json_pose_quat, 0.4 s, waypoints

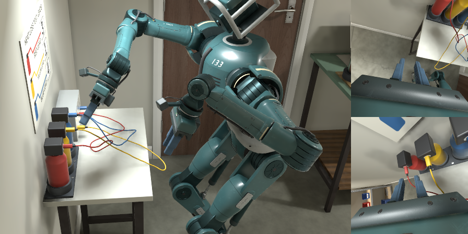R 582 127 230, 61 40 -69, -11 -81 -57, 27. L 368 340 246, 39 -8 -92, -17 -99 2, 27. Base. Camera 645 1280 966, -25 -81 -53, -96 28 3
{"right": {"position": [0.582, 0.127, 0.230], "rotation": [0.267, -0.906, 0.149, -0.293], "gripper": 0.027}, "left": {"position": [0.368, 0.340, 0.246], "rotation": [0.025, 0.976, -0.081, 0.201], "gripper": 0.027}, "base": [0.000, 0.000, 0.000]}

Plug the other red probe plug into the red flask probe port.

{"right": {"position": [0.527, 0.067, 0.275], "rotation": [0.266, -0.907, 0.149, -0.290]}, "left": {"position": [0.368, 0.340, 0.247]}}
